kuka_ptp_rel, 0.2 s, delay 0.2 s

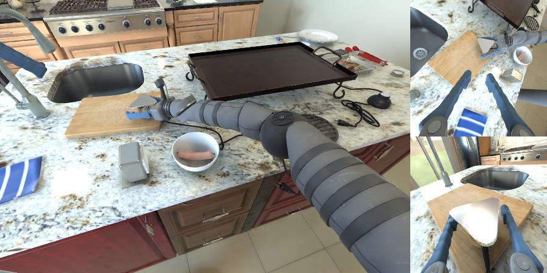R joints 82 -14 -112 43 11 10 -99, 672 342 54, 38 87 -32, 92 -40 1, 110. L joints 88 76 -56 73 -111 122 -77, 529 528 277, 35 -49 -80, -68 -72 15, 38. Camera 100 10 513, 69 8 -72, 12 -99 0

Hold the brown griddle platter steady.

R: PTP_REL {A1 1.13, A2 6.21, A3 2.46, A4 10.61, A5 0.29, A6 -5.19, A7 -0.07}
L: PTP_REL {A1 0.01, A2 -0.01, A3 0.01, A4 0.08, A5 -0.01, A6 -0.01, A7 0.09}
